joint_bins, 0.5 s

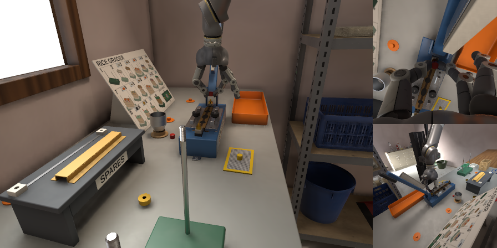R joints 11 48 -46 97 26 49 88, 487 -453 127, 3 -20 -98, -99 -13 0, 9, tips 0 -18 174, 30 94 176, 0 15 177, -30 95 176. Torso joints 786. Base. Camera 482 397 356, 11 -91 -39, -99 -11 -4

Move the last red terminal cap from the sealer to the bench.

110 106 113 171 129 111 135 1 128 112 139 128 127 129 128 151 146 128 127 129 128 128 128 128
